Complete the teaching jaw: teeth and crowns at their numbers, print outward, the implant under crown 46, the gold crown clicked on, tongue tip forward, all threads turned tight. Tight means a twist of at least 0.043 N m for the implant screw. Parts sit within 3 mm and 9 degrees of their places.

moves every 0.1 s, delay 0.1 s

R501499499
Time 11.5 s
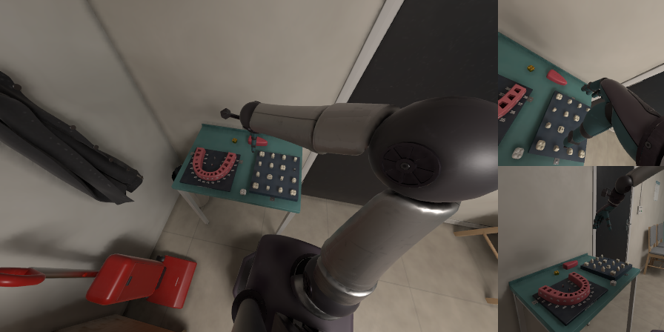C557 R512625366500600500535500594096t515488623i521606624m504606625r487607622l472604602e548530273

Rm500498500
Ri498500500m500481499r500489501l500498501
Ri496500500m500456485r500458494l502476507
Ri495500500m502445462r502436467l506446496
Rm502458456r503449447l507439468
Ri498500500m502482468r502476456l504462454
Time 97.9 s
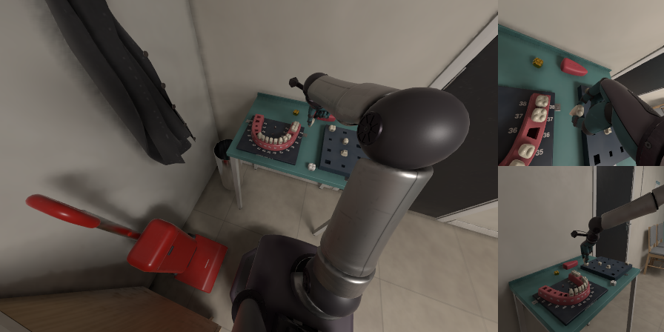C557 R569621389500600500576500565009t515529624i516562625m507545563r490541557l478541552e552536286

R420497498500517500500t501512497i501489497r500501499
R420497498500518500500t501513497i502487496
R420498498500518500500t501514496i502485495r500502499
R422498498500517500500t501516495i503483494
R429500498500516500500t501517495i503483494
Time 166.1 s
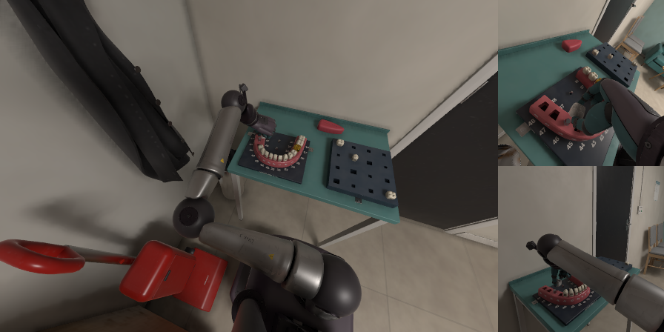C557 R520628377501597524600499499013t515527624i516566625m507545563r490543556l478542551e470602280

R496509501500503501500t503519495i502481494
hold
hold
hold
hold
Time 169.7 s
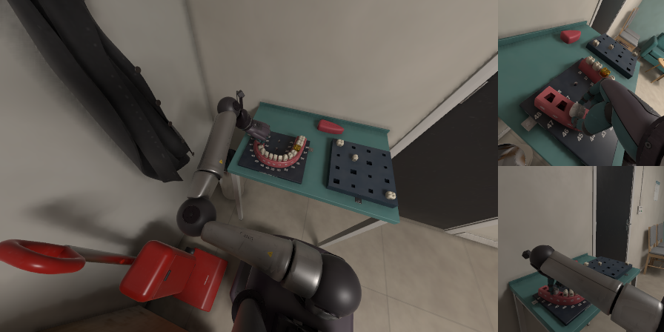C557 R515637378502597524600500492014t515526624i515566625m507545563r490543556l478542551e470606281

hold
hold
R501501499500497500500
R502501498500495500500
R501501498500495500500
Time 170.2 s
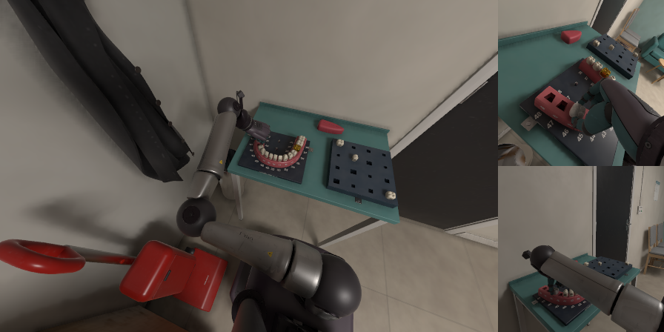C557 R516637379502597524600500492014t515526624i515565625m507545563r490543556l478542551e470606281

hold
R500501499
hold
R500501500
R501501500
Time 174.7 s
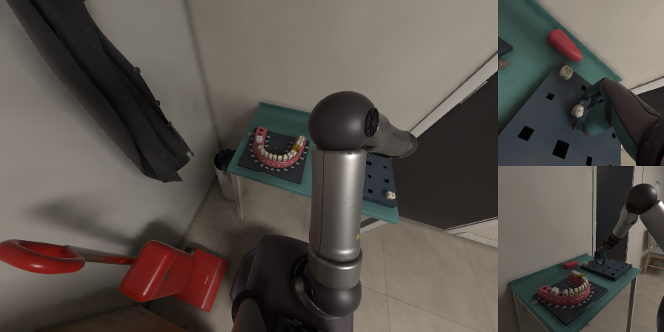C557 R618642355500600500534500594020t515523624i515571625m507543574r490540566l479539560e541546301

R500501499t500504500i500495500
Rt500504500i500495500
R500498499t500504500i500494500
R500489499t500500499i500498500
R499476499t500507498i501492497m500500499r500500499l500500499
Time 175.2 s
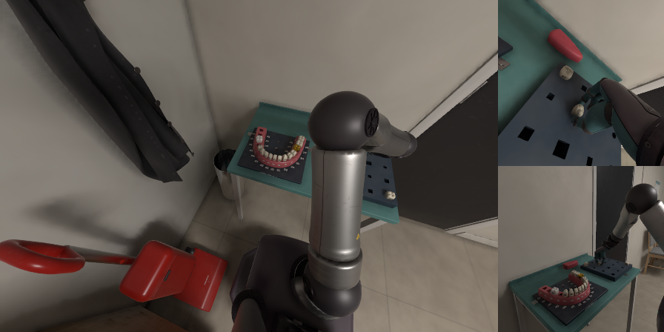C557 R618642355500600500534500594011t515528625i515565626m507543574r490540566l479539560e541546301

R493459500500502500500t501514496i502486495m500500497r500500497l500500497e483490483
R483449501500506500500t501511498i502490497e471489477
R464455505500512500500t501509498i501494498m500500497r500500497e452493474
R445469508500518500500t501511497i501491497m500500497r500500497l501501498e434503475
R430484510500523500500t501513497i501488497m500500497l501501498e418520480
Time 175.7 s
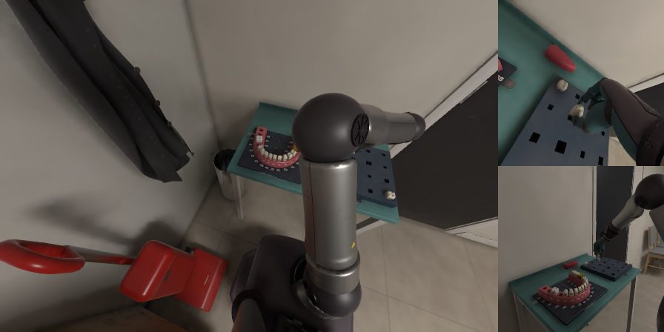C557 R610625357500600500542500591010t515529624i516564625m507544570r490540562l479539557e531542293

R423493511500525500500t501514496i502486496m500500497r500500497l501501498e409538485
R420497511500526500500t502516495i503484495m500500497r500500497l500500498e406554487
R419498511500526500500t502517495i503482494m500500497l500500498e411566486
R419499511500527500500m500500497r500501498l500500498e422572485
R419499511500527500500m500500497l500500498e436573484
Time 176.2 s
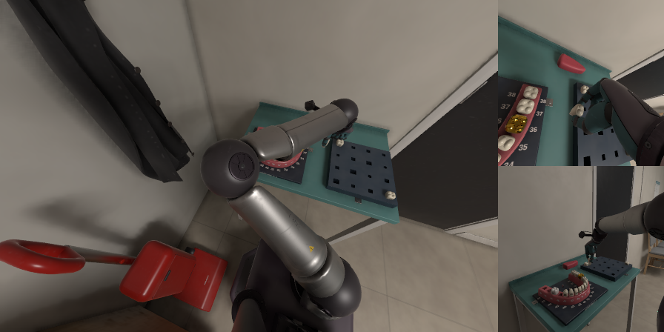C557 R578623362500600500572500570009t515530624i515564625m507544566r490540558l479540553e495558286

R419499512500527500500m500501498r499501498l500501498e450568485
R419500512500527500500e463561487
R419500512500527501500e475551492
R420501511500527501500i503483494r500502499e484542497
R422501511500526501500e492531503
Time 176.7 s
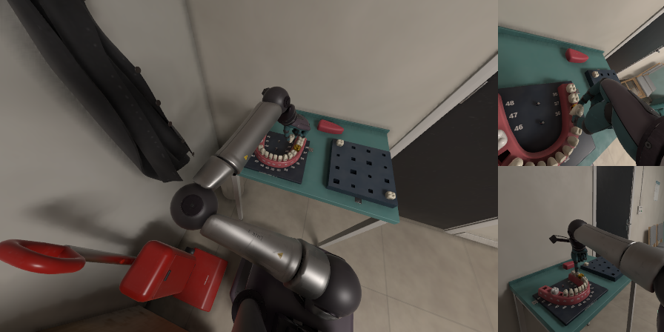C557 R547622367501600500591499541009t515530624i515564625m507545563r490541556l478541551e474586280

R427501510500524501500e498521509
R441507508500520501500e501515511
R457515506499515501500e502514511
R475522503499509501500
R489524501
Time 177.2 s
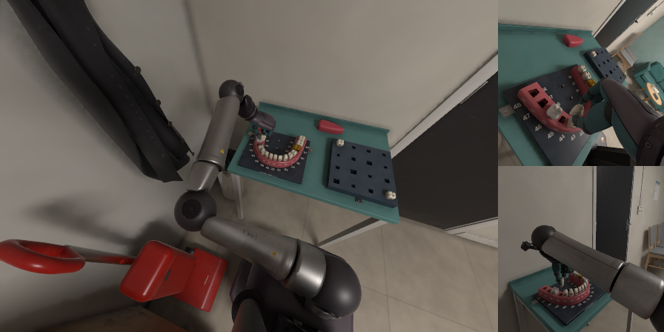C557 R517625371501600500600499508009t515530624i515563625m507545563r490543556l478541551e472596282

R497518500t501515495i502485495
Rt501509498i501491498m500501499
R500503499500500501500t501507498i501493498
hold
R501499499
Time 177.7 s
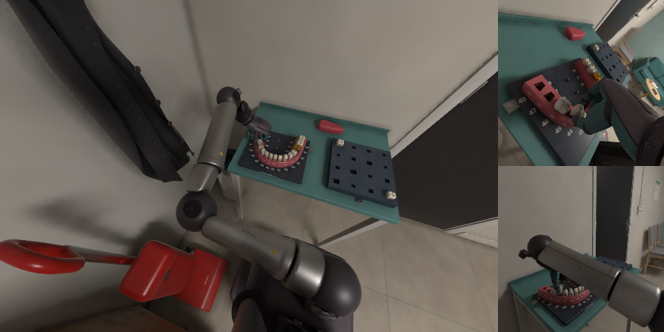C557 R515631371500600500600500506011t515529624i515564625m507546562r490543556l478541551e471600282

Rm500499501
R501500499
R500502499
R500505499
R500510499
R501513499
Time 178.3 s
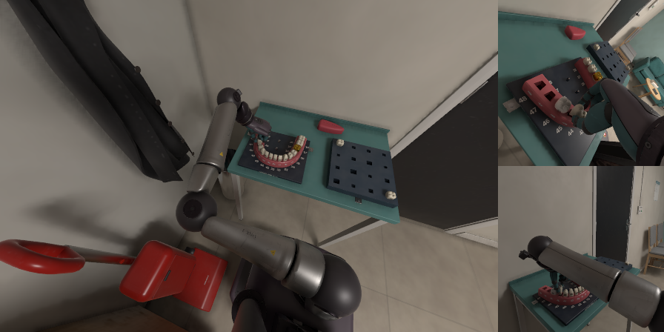C557 R515632371500600500600500506010t515529624i515564625m507545563r490543556l478541551e471600282

R501513499
R501510498t500504499i500496499
R500506499t500501500i500499500
R500502499t500498500i500502500
R501498499t500496500i500504500
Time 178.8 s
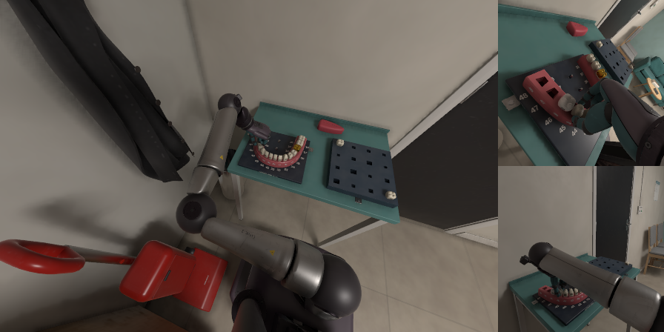C557 R515637371500600500600500506012t515528624i515565625m507545563r490543556l478541551e471602282

R501491499t500495500i500506500m500500502r500499502l500499501
R501480499m500499506r500498504l500499503e502494502
R509472500500497500500t500497500r500499503l500499503e503489502
R526471501500491500500m499500506r500499506l501499505e503485500
R547477502500484501500i500501500m499500506r500499505e504481501
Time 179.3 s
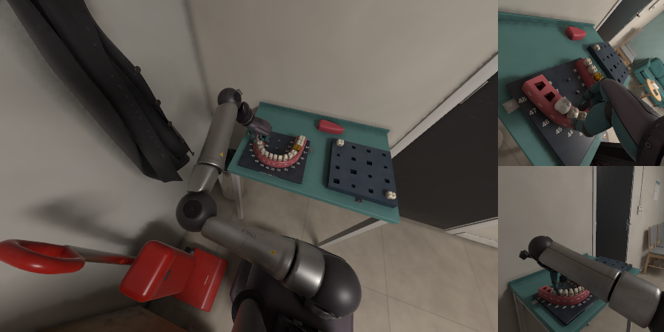C557 R516631372500600500600500508019t515523624i515571625m507544569r490541559l478540554e471600282

R566486503501477501500t500499500m500500502r500500504l500500503e506477502
R577495503501473500500t500499500i500501500m500500502r500500502l500500502e509476506
R582500503501471500500m500500502r500500502l500500502e515469511
R584501504501470499500t500499500e523460517
R585502504501470499500e534450522
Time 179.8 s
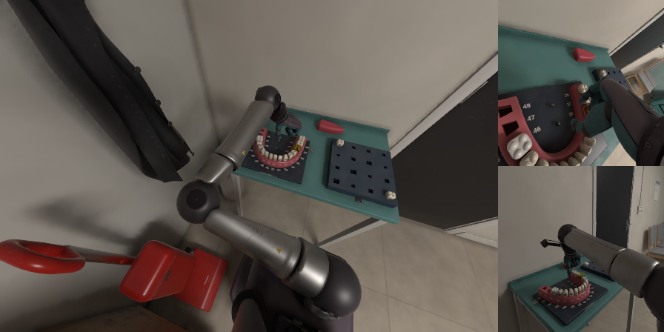C557 R545627374499600500591501542021t515522624i515573625m506543573r490540565l478540559e475590284

R585502504501470499500t500499500i500501500r500500501e546444526
R585502504501471499500e559440528
R585501504501471500500t500499500e572439529
R585500504501470500500e583443528
R582501504502471500500t500499500e589454526
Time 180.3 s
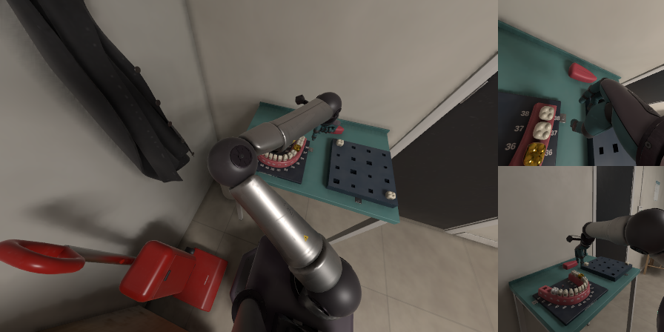C557 R577628375499600499568501573023t515521624i515574626m506543574r490540566l478540559e495566295

R577502504502472499500e587468524
R564509503502477499500e574483522
R544520502502484500500e553496519
R525530501501491500500
R511533500
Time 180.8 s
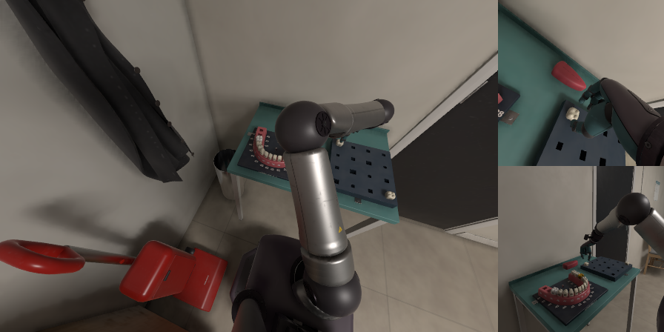C557 R606632377500600499537501593023t515520624i515574626m506543574r490540566l478540559e527554306

R504527499
R501516499
hold
hold
hold
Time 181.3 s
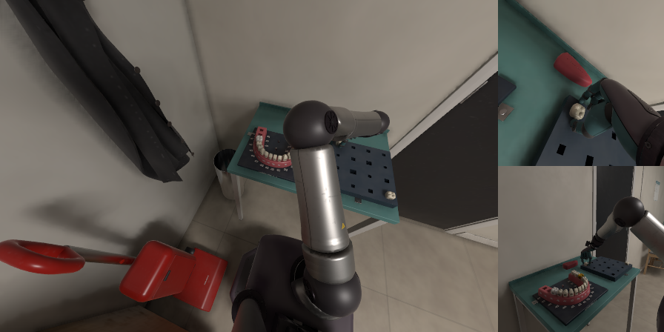C557 R609641377500600500534500594023t515520624i515574626m506543574r490540566l478540559e532556309

hold
R500500499t500504500i500495500
hold
R500501499t500504500i500495500
R501501499t500504501i500494500
Ri500494500
R501498498t500504500i500494500
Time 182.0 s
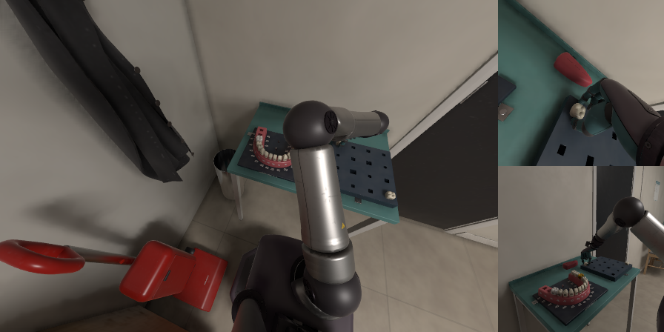C557 R609642377500600500534500594017t515524624i515569626m506543574r490540566l478540559e532556309

R500490498i500495499
R499478498t501511497i501489497m500500498r500500498l501500499e495495494
R495461500500502500500t502517495i503483494m500500497r500500497l501500497e488492489
R487450501500506500500t501512497i502490497m500500497e478491485
R468454503500514500500t500509498i501492498m500500497r500500497e457498482
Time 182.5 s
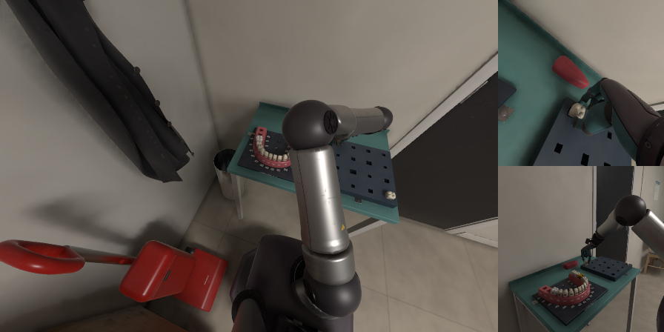C557 R608638377500600500534500594014t515526625i515566626m506544573r490540565l479540559e531555307

R449467504500523500500m500500497r500500497l500500498e436513482
R435482506500529500500t501511497i501490497m500500497l500500498e422531484
R429492506500532500500t502512497i502488497m500500497r500500497l500500498e420546487
R427496507500533500500t501514496i502486496m500500497l500501498e425557488
R427498507500533500500t501516496i502484495m500500497r500501497l500501498e435561489
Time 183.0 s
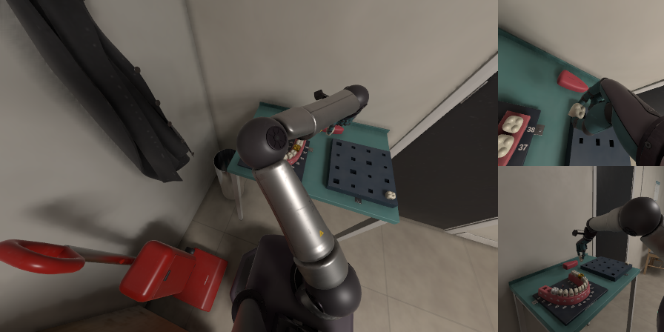C557 R588623380499600500562501578013t515526624i515566625m506544568r490540560l479540554e506561301

R427499507500534499500t501518495i502482494m500500497l500501498e448561490
R427499507500534500500i503481494m500500497r500501498l500501498e461555492
R427500507500534500500t502518495m500501498e473549496
R427500506500533500500i503482494r499501499e484540502
R427500506500533500500e493531506
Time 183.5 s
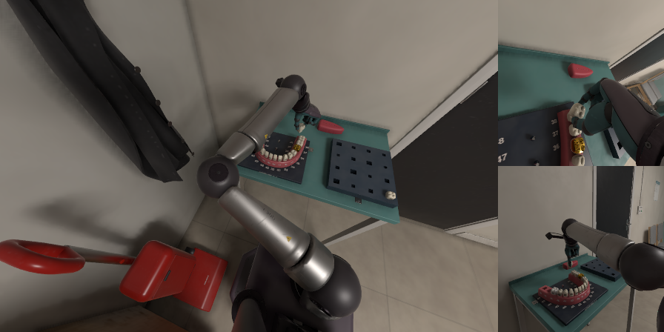C557 R557622383500600500591500540013t515527624i515566625m507544563r490541557l478541551e484585296

R428500506500533500500e502521512
R431500506499532501500r500501499e511513519
R437502506499530501500
R451508504499524501500
R465516502500517501500
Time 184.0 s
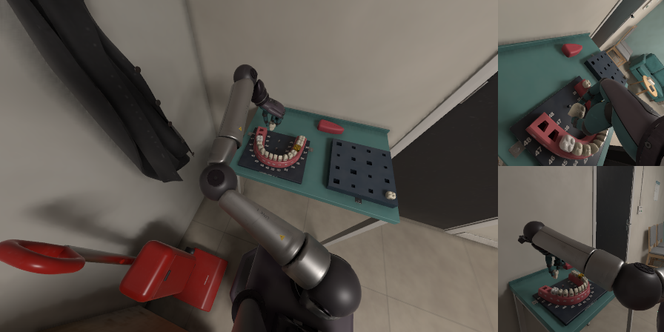C557 R529622386501600501600499499013t515526624i515565625m507545563r490542556l478542551e484595300

R481522501500510502500
R492523500t501516496i503485496m500501499
R499516500t500510498i501490498
Rt500508498i501492498
hold
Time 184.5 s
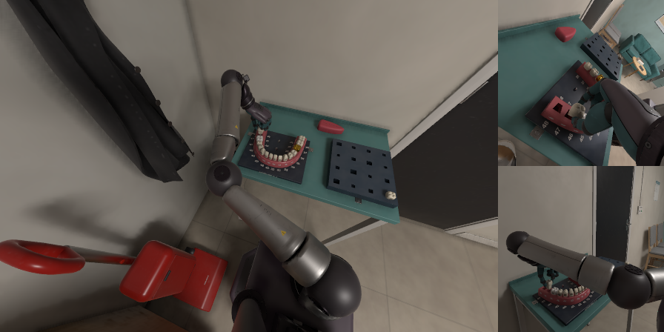C557 R517630387500600500598500479014t515526624i515566626m507545562r490542556l478542551e486598304

hold
hold
R500501498
R499504497
R499509497
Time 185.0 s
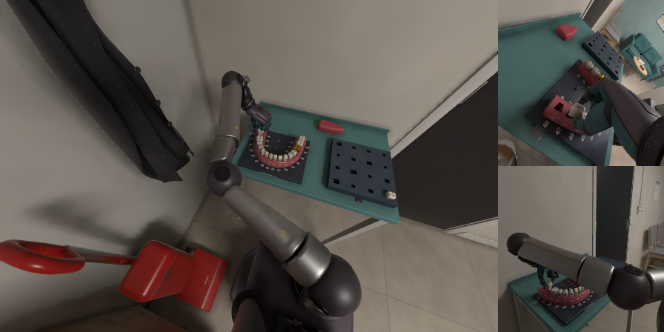C557 R517631387500600500598501479015t514526624i515566625m507546562r490542556l478542551e486598304

R500513498
R501514499
R501512499t501507499i501494499
R501508499t500502500i500498500
Rt500499500i500501500
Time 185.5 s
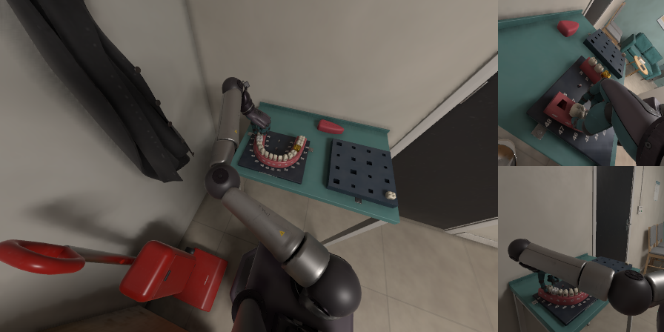C557 R517637387500600500598501479015t515526624i515566626m507546562r490542556l478542551e485600303

R501499499t500497500i500503500
R501495499t500495500i500505500
R501486499t500494500i500508500m500499505r500500503l500499501e503498503
R503476498500499500500t500497500m500499506r500499504l501498505
R517471495500495500500i500503500m500498508r500498507l500499504
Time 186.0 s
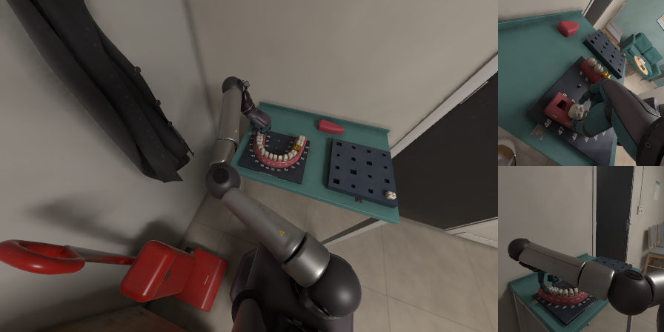C557 R517635387500600500598501479024t514520625i515573626m507545565r490542557l478541552e485600303

R535471492500489500500t501500500m500499507r500499504l500499503
R555480488500483500500i500499500r500500503l500500502e490490486
R569490484500479500500m500500503r500500502e488493483
R577497482500476499500r500500502l500500502e491493487
R580500481500475499500r500500502e496487490
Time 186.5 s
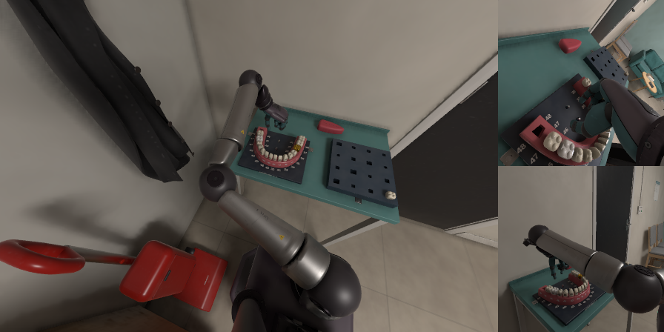C557 R535626383499600500600501499024t515519624i515574626m507543573r490541564l478540557e483596299

R581501479500475499500r500500502l500500502e502481495
R580501476501475499500t500501500e508473498
R579500472501475499500m500500501r500499501l501500501e513465499
R577500467501475499500e520456500
R574501462501476499500e528446499
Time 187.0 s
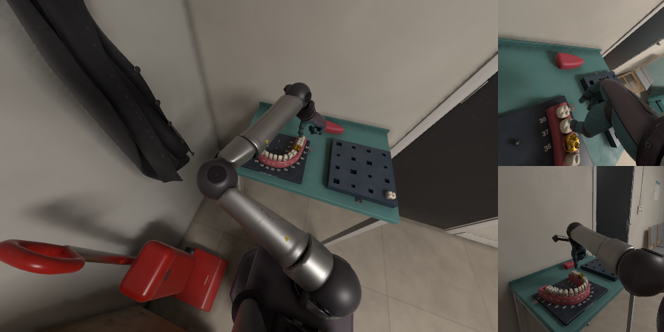C557 R568627374499600500593501536024t515520624i515574626m507543574r490540566l478540559e484586297

R572501457501476499500l500499501e537438496
R567501451500477499500e547432491
R564501447500477499500e557429486
R560501443500478499500e566429479
R557500440500479500500e573433472
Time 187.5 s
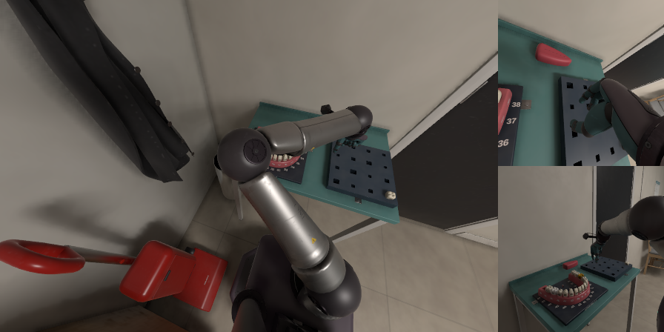C557 R598627355499600500576501565023t515520624i515574626m507543574r490540566l478539560e501560295

R555500438500479500500e577441467
R554500438500479499500e577453467
R554500438501479499500e573466472
R553500438501479499500e568479482
R550501441501480499500e561490495
